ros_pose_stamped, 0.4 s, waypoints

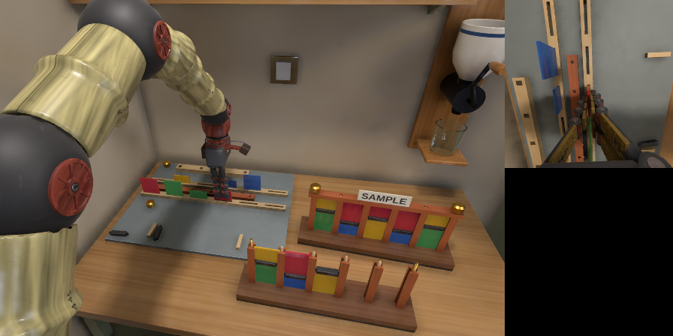R 619 350 877, 0 1 -100, -86 -51 0, 4. Base. Camera 119 -228 1490, 61 55 -57, 66 -75 -2
pose: {position: {x: 0.6188, y: 0.3503, z: 0.8774}, orientation: {x: -0.868, y: 0.496, z: 0.002, w: 0.002}}
gripper: {position: 0.0039}
base: {forward: 0.0000, left: 0.0000, turn_left: 0.000}

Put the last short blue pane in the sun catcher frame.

pose: {position: {x: 0.6089, y: 0.3032, z: 0.9508}, orientation: {x: -0.868, y: 0.496, z: 0.002, w: 0.001}}
gripper: {position: 0.0003}
